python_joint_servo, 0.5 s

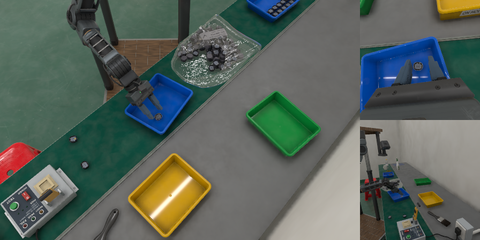R joints 105 31 -130 125 37 -62 161, 680 119 63, 41 53 -74, 78 -62 -1, 43. Torso joints 416. Camera 1264 204 1052, -48 1 -88, 2 100 0
arm.servo_j([1.836, 0.549, -2.271, 2.179, 0.645, -1.080, 2.818])
arm.gripper.move(0.043)
torso.move(0.416)

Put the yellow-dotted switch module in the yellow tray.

arm.servo_j([2.135, 0.478, -2.249, 2.258, 0.550, -1.187, 2.921])
arm.gripper.move(0.052)
